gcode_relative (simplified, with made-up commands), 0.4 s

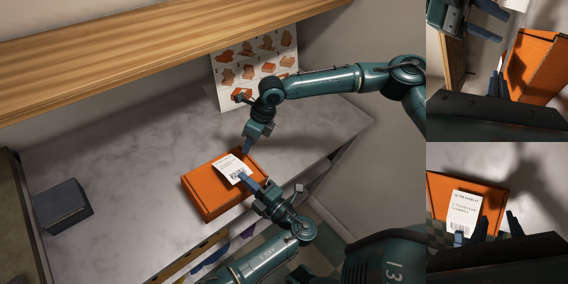R 520 -97 135, 1 16 -99, 39 -91 -14, 40. L 447 -10 126, 99 7 -8, -8 0 -100, 0. Base. Camera 220 293 751, 48 -39 -79, -59 -81 4

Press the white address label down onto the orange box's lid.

T1 G91 G1 X10.4 Y44.4 Z-10.7 A-5.0 B1.0 C-13.3 S39.6
T2 G91 G1 X1.2 Y1.4 Z-22.5 A0.2 B5.8 C-0.8 S0.0
